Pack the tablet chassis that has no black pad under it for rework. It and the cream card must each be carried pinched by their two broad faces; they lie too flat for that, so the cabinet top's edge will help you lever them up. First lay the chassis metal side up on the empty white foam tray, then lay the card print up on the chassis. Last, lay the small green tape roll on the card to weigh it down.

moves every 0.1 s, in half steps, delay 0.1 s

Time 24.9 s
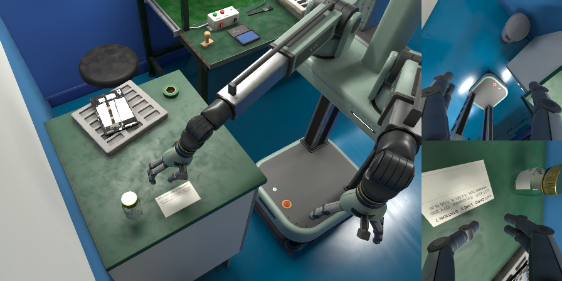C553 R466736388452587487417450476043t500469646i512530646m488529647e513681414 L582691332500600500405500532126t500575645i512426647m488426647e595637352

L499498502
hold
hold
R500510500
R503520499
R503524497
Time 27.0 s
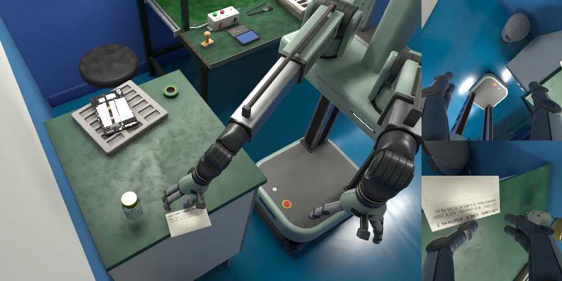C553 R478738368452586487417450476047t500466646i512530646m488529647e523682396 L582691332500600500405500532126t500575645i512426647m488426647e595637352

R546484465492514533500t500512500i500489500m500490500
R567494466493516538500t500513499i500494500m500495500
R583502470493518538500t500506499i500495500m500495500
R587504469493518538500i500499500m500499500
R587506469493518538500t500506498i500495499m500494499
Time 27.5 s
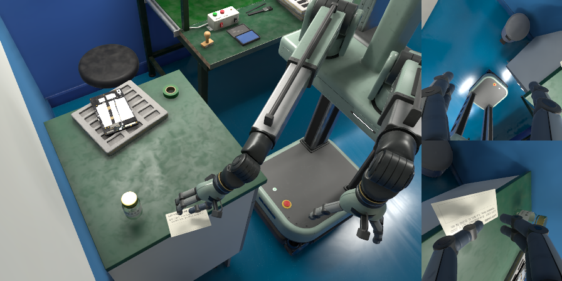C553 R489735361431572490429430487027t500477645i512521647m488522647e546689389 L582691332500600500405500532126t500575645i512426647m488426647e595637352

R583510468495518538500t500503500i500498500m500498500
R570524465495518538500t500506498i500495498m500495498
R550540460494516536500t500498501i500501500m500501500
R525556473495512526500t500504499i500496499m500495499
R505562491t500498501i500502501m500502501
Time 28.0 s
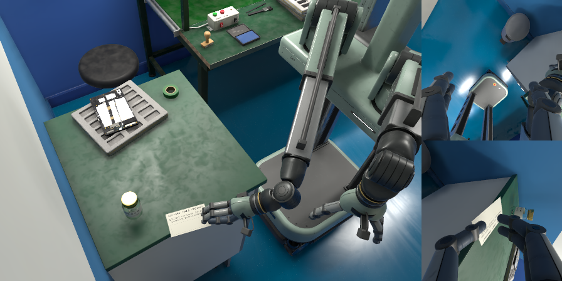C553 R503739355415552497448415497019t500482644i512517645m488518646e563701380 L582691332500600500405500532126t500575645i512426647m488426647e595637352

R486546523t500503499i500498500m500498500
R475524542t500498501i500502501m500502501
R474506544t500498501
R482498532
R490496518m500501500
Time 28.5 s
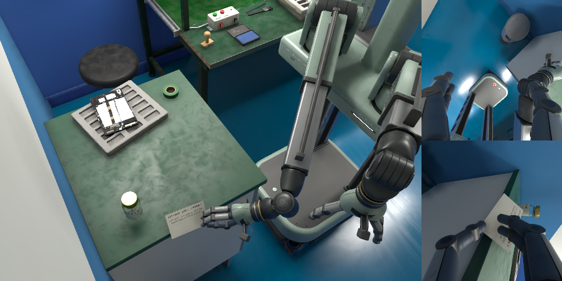C553 R501747359412547498453412499020t500481645i512518646m488518646e562711383 L582691332500600500405500532126t500575645i512426647m488426647e595637352

R493498513m500501500
hold
R496498505
hold
hold
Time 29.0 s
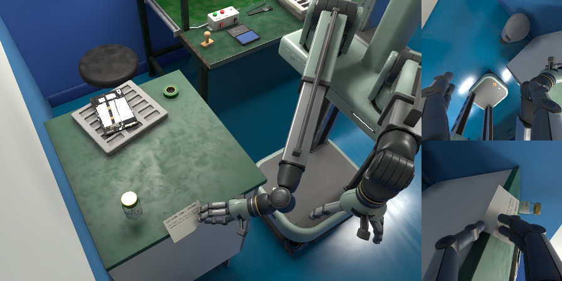C553 R500747361412547498453412499022t500480645i512519646m488519646e562711384 L582691332500600500405500532126t500575645i512426647m488426647e595637352

R499492502
R499462502
R499430502
R499430502
R499454502
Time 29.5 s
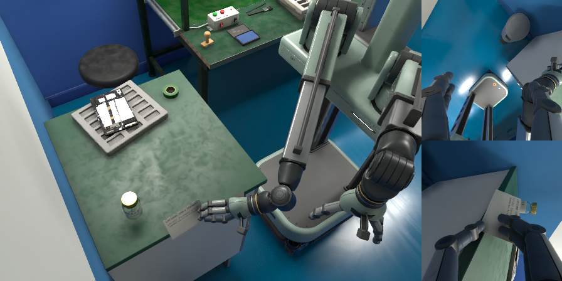C553 R500740361412547499453412499022t500479646i512519646m488519647e562703385 L582691332500600500405500532126t500575645i512426647m488426647e595637352

hold
hold
hold
hold
hold
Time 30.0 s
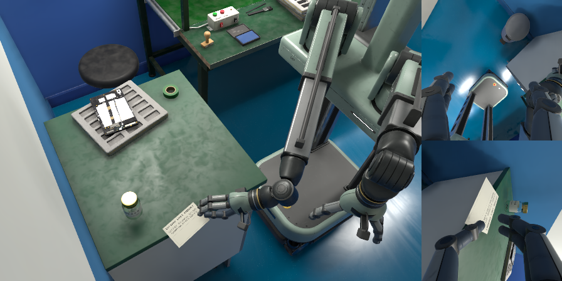C553 R500736361412547499453412499022t500479645i512519646m488519647e562702385 L582691332500600500405500532126t500575645i512426647m488426647e595637352

R529500502500498500500
R554506502500496500500
R563520501
R548536502
R525550502
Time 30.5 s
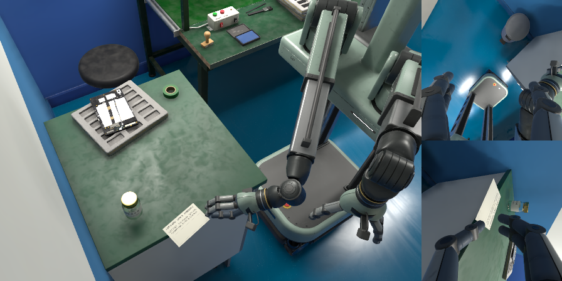C553 R507738361412547497453412498022t500480645i512519646m488519647e568702386 L582691332500600500405500532126t500575645i512426647m488426647e595637352

R504554501
R479542499
R457524495
R441506492
R436498490
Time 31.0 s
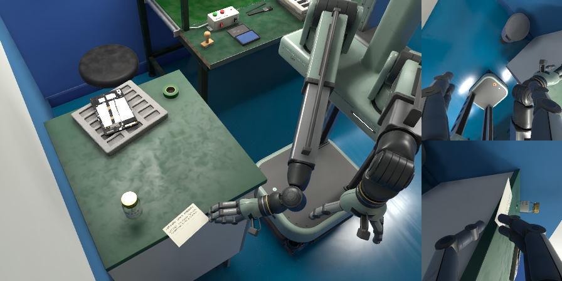C553 R505747360412547497453412498022t500480645i512519646m488519647e565711385 L582691332500600500405500532126t500575645i512426647m488426647e595637352

R450496493
R466496494
R482496498
R488496498
hold
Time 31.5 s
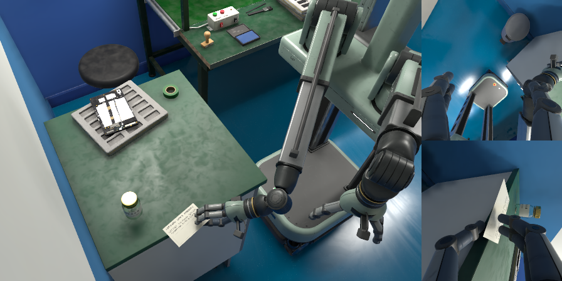C553 R497747359412547497453412498022t500480645i512519646m488519647e559711383 L582691332500600500405500532126t500575645i512426647m488426647e595637352

hold
R499498502
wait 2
Rt500505500i500495500m500495500
hold
Rt500505500m500495500
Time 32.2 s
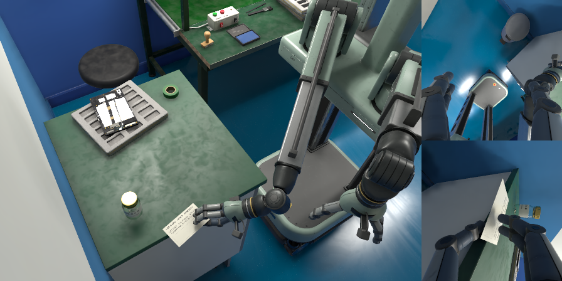C553 R496747359412547497453412498018t500482645i512517647m488517647e559711383 L582691332500600500405500532126t500575645i512426647m488426647e595637352

Rt500505500i500495500m500495500
Rt500505500i500495500m500495500
Rt500505500i500495500m500495500
Rt500505500i500495500m500495500
Rt500505500i500495500m500495500
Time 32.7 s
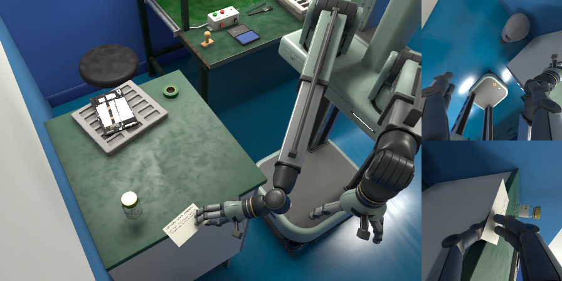C553 R496747359412547497453412498003t500489645i512510647m488510647e559711383 L582691332500600500405500532126t500575645i512426647m488426647e595637352

Rt500505500i500495500m500495500
Rt500502499i500498499m500498499
Rt500504497i500496497m500496497
hold
R497492501t500506498i500494498m500494498
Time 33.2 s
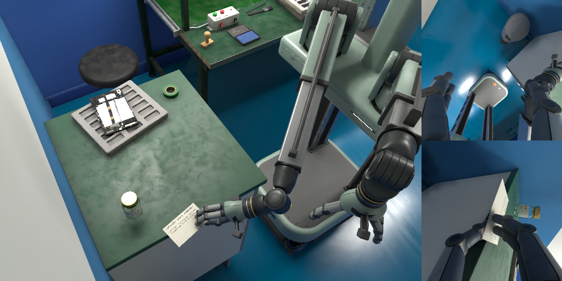C553 R496747359412547497453412498000t500492645i512508646m488508647e559711383 L582691332500600500405500532126t500575645i512426647m488426647e595637352

R496480501
R491460501i500495499
R487442502
R485428501
R485420501
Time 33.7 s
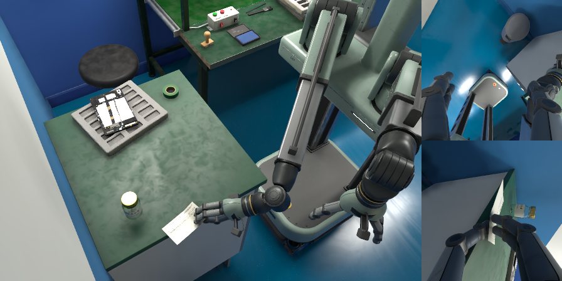C553 R495740359412547497453412498000t500493645i512507647m488507647e557703383 L582691332500600500405500532126t500575645i512426647m488426647e595637352

R485428499
R489444500
R491462501
R495476502
R496486501
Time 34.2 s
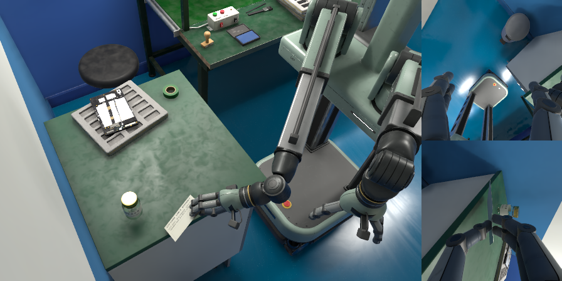C553 R493728358412547497453412498000t500493645i512507647m488507647e556695383 L582691332500600500405500532126t500575645i512426647m488426647e595637352

hold
hold
hold
R494480511
R488458521501502503500
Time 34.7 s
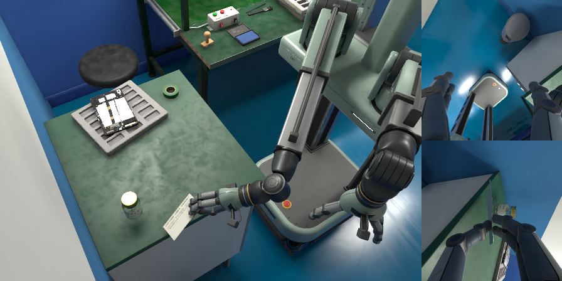C553 R492726359412547497453412498000t500493645i512507647m488507647e555693384 L582691332500600500405500532126t500575645i512426647m488426647e595637352

R477428534503504503500
R471410547505504504500
R462410559505504504500
R456424571504504506500
R444452586506506506500
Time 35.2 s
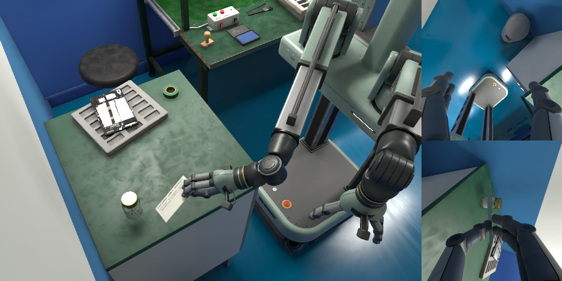C553 R486710369411545501455411497000t500493645i512507647m488507647e551680391 L582691332500600500405500532126t500575645i512426647m488426647e595637352

R436476598506506506500
R431492605506506506500
R430498609504506506500
R430500609504506506500
R430500609505506504500
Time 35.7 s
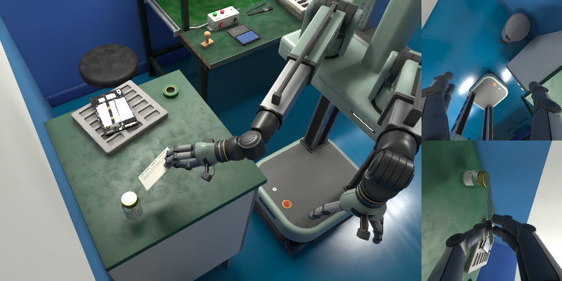C553 R472707391409541506459409495000t500493645i512507647m488507647e541680408 L582691332500600500405500532126t500575645i512426647m488426647e595637352

R430500609507504505500
R430498609507504505500
R430498607504504506500
R430500607504506506500
R432500608504506506500
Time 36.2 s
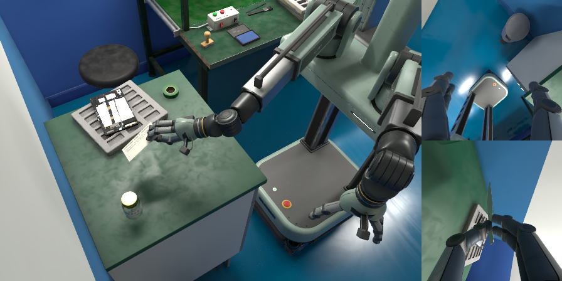C553 R457707413408537511462408493000t500493645i512507647m488507647e530682426 L582691332500600500405500532126t500575645i512426647m488426647e595637352

R430498609506506506500
R430498609506506506500
R430498609
R432500609505506504500
R432502608505506504500i500495497
